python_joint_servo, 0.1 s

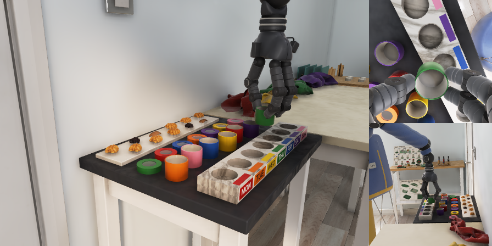R joints 120 22 -119 121 -62 15 13, 627 -31 106, 1 0 -100, -99 13 -1, 38, tips 0 -31 176, 15 29 178, -15 29 178. Torso joints 567. Camera 122 525 274, 81 -51 -28, -53 -85 1
arm.servo_j([2.099, 0.379, -2.073, 2.103, -1.084, 0.268, 0.223])
arm.gripper.move(0.038)
arm.move_thumb(0.000, -0.031, 0.176)
arm.move_index(0.015, 0.029, 0.178)
arm.move_middle(-0.015, 0.029, 0.178)
torso.move(0.567)

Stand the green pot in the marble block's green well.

arm.servo_j([2.090, 0.321, -2.040, 2.141, -1.074, 0.258, 0.214])
arm.gripper.move(0.024)
arm.move_thumb(0.000, -0.024, 0.174)
arm.move_index(0.015, 0.023, 0.177)
arm.move_middle(-0.015, 0.023, 0.177)
torso.move(0.566)
